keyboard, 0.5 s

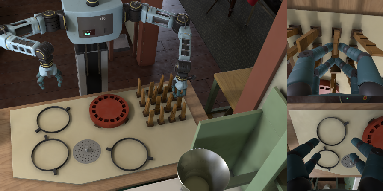R -381 1316 1185, 0 100 0, 96 0 28, 65, tips 19 -40 131, 19 41 131, -19 41 131, -19 -40 131. L 297 1447 1265, 0 100 0, 33 0 -94, 2, tips 19 10 130, 19 -8 130, -19 -5 130, -19 5 130. Base. Camera 2455, 5 76 65, 100 -7 0

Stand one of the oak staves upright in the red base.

R> x1 L> r56 w1 x2 thumb 0 -8 -7 index 0 10 -13 middle 0 10 -14 ring 0 -10 -14
